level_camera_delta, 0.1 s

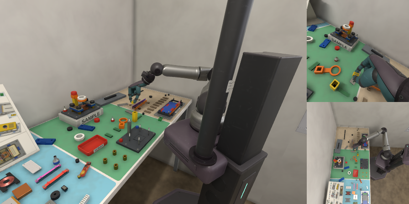R -100 384 867, -11 97 -23, -92 -1 40, 1, tips 15 35 124, 16 57 126, 6 45 63, -10 42 56, -22 42 51. Base. Camera 487, 3 41 91, 100 -6 0

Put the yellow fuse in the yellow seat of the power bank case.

R559500534499501499499t501510497i501491497m500500500r500500500l500500500 B500500500
